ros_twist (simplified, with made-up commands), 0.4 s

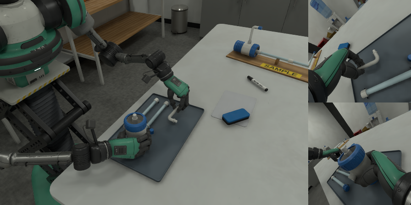R 493 34 68, -18 93 -33, 98 19 1, 43, tips 15 17 123, 22 75 124, 4 74 124, -12 79 121, -27 83 108. L 545 242 44, 1 1 -100, -100 0 -1, 6, tips 15 -33 125, 25 -53 126, 8 -55 125, -10 -40 58, -21 -40 53. Base. Camera 858 -426 667, -42 66 -63, 86 51 -4

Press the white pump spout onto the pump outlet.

right_twist: {linear: {x: 0.040, y: 0.005, z: 0.044}, angular: {x: 0.36, y: 0.02, z: -0.03}}
right_gripper: {position: 0.028}
right_thumb: {thumb_x: 0.000, thumb_y: 0.000, thumb_z: 0.000}
right_index: {index_x: 0.000, index_y: 0.000, index_z: 0.000}
right_middle: {middle_x: 0.000, middle_y: 0.000, middle_z: 0.000}
right_ring: {ring_x: 0.000, ring_y: 0.000, ring_z: 0.000}
right_little: {little_x: 0.000, little_y: 0.000, little_z: 0.000}
left_twist: {linear: {x: -0.056, y: -0.122, z: 0.062}, angular: {x: -0.42, y: -0.41, z: -0.62}}
left_gripper: {position: 0.000}
left_thumb: {thumb_x: 0.002, thumb_y: 0.000, thumb_z: 0.000}
left_index: {index_x: -0.001, index_y: 0.002, index_z: -0.002}
left_middle: {middle_x: 0.000, middle_y: 0.000, middle_z: 0.000}
left_ring: {ring_x: -0.002, ring_y: -0.003, ring_z: -0.003}
left_little: {little_x: -0.001, little_y: -0.003, little_z: -0.002}
cmd_vel: {linear: {x: 0.000, y: 0.000}, angular: {z: 0.000}}
